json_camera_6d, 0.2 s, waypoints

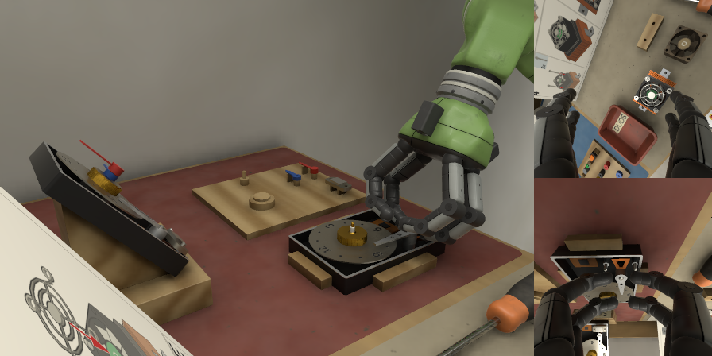R 148 60 494, -40 91 9, 52 31 -80, 20, tips 18 -19 131, 18 17 131, -18 14 129, -18 -14 129. L 312 67 148, -36 92 15, 49 5 87, 126, tips 18 74 147, 18 -74 147, -18 -74 147, -18 74 147. Camera 273, -3 -93 -37
{"right": {"position": [0.148, 0.060, 0.494], "rotation": [0.757, 0.273, 0.594, 0.516, 0.309, -0.799], "gripper": 0.020, "thumb": [0.018, -0.019, 0.131], "index": [0.018, 0.017, 0.131], "middle": [-0.018, 0.014, 0.129], "ring": [-0.018, -0.014, 0.129]}, "left": {"position": [0.312, 0.067, 0.148], "rotation": [-0.796, -0.387, 0.465, 0.485, 0.050, 0.873], "gripper": 0.126, "thumb": [0.018, 0.074, 0.147], "index": [0.018, -0.074, 0.147], "middle": [-0.018, -0.074, 0.147], "ring": [-0.018, 0.074, 0.147]}}

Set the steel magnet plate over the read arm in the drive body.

{"right": {"position": [0.148, 0.057, 0.493], "rotation": [0.757, 0.273, 0.594, 0.516, 0.309, -0.799], "gripper": 0.030, "thumb": [0.018, -0.025, 0.132], "index": [0.018, 0.025, 0.131], "middle": [-0.018, 0.025, 0.131], "ring": [-0.018, -0.026, 0.131]}, "left": {"position": [0.312, 0.067, 0.148], "rotation": [-0.799, -0.379, 0.466, 0.490, 0.038, 0.871], "gripper": 0.126, "thumb": [0.018, 0.074, 0.147], "index": [0.018, -0.074, 0.147], "middle": [-0.018, -0.074, 0.147], "ring": [-0.018, 0.074, 0.147]}}
